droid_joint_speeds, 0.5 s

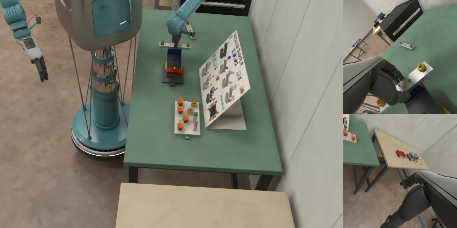R joints 9 143 -42 129 -30 5 156, 338 -455 1153, 0 0 -100, 100 0 0, 96, tips 15 -12 123, 21 106 124, 4 106 125. L joints 93 42 -117 114 -80 96 35, 300 262 985, 1 0 -100, 80 -59 1, 26, tips 15 -26 124, 21 -66 126, 4 -67 125. Torso joints 414. Base. Camera 1570 -794 2198, -53 45 -72, 58 81 8

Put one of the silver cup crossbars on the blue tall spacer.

[0.00, 0.00, 0.00, 0.00, 0.00, 0.00, 0.00, 0.00, 0.000, 0.000, 0.000, 0.000, 0.000, 0.000, 0.000, 0.000, 0.000, 0.00, 0.00, 0.00, 0.00, 0.00, 0.00, 0.00, 0.66, -0.002, 0.031, 0.007, 0.001, -0.023, 0.004, -0.001, -0.015, 0.002, 0.000, 0.000, 0.000, 0.000]
